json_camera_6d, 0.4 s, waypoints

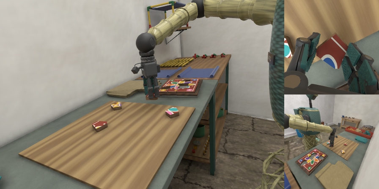R 46 -8 836, 13 94 31, -24 -27 93, 55. Base. Camera 344, -13 -94 -31
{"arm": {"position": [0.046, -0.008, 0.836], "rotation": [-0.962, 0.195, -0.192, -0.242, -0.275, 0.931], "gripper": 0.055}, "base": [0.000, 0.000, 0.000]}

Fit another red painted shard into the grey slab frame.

{"arm": {"position": [0.098, -0.057, 0.965], "rotation": [-0.978, 0.173, -0.116, -0.164, -0.296, 0.941], "gripper": 0.044}, "base": [0.000, 0.000, 0.000]}
